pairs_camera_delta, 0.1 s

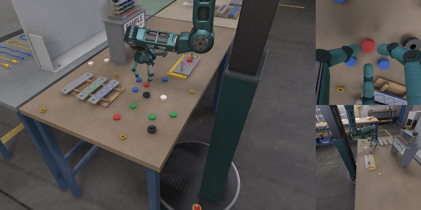R -57 -136 1068, 2 76 65, -50 57 -65, 36, tips 0 -26 152, 23 13 153, -23 13 153. Base. Camera 1442, -2 -76 -65

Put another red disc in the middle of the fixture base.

position x=+1 y=+9 z=+9 grip=-1 thumb thumb_x=+0 thumb_y=+1 thumb_z=+0 index index_x=+0 index_y=+0 index_z=+0 middle middle_x=+0 middle_y=+0 middle_z=+0 | base forward=+0 left=+0 turn_left=+0.0
